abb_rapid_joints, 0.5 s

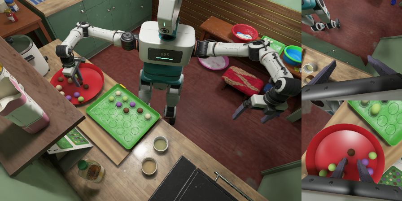R joints 87 104 -72 109 -84 104 -84, 287 -533 104, 0 1 -100, 100 0 0, 44. L joints 139 45 -131 59 119 -104 5, 499 441 271, 0 0 -100, 0 100 0, 128. Torso joints 367. Base. Camera 918 -14 989, -53 -4 -85, -12 99 4
T_ROB_R: MoveAbsJ [86.8,103.7,-72.1,109.2,-83.9,103.7,-83.8], vmax, fine, tool0;
T_ROB_R: g_MoveTo 43.7;
T_ROB_L: MoveAbsJ [139.1,45.2,-131.3,59.1,119.2,-104.4,5.3], vmax, fine, tool0;
T_ROB_L: g_MoveTo 128.0;
Set_torso [366.5];
Set_base [0.0,0.0,0.0];

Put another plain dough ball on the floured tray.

T_ROB_R: MoveAbsJ [85.0,109.6,-73.6,95.7,-87.2,101.3,-100.8], vmax, fine, tool0;
T_ROB_R: g_MoveTo 44.1;
T_ROB_L: MoveAbsJ [139.0,45.1,-131.3,58.8,119.2,-104.5,5.2], vmax, fine, tool0;
Set_torso [365.4];
Set_base [-0.2,0.0,0.0];
